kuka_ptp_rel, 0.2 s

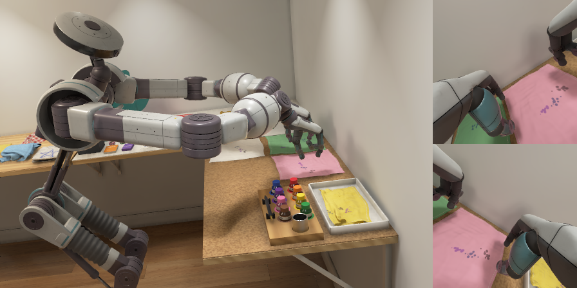R joints 115 30 -91 87 51 -67 66, 896 -43 92, 1 1 -100, 100 1 1, 24, tips 21 27 153, 22 89 155, 9 54 93. L joints 103 39 -74 90 48 -70 52, 896 160 91, 0 0 -100, -100 0 0, 37, tips 21 -19 153, 21 -98 155, 8 -54 93. Torso joints 377. Base. Camera 589 -1621 759, -3 94 -34, 99 -2 -13

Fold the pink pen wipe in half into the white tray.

R: PTP_REL {A1 -0.52, A2 -0.11, A3 -0.06, A4 -0.37, A5 -0.23, A6 0.24, A7 -0.13}
R: GRIP(24.6)
L: PTP_REL {A1 -0.55, A2 -0.02, A3 -0.07, A4 -0.15, A5 -0.45, A6 0.47, A7 0.11}
L: GRIP(26.1)
L: SET_thumb({thumb_x 0.0, thumb_y -2.6, thumb_z 0.0})
L: SET_index({index_x 0.5, index_y 3.1, index_z 0.0})
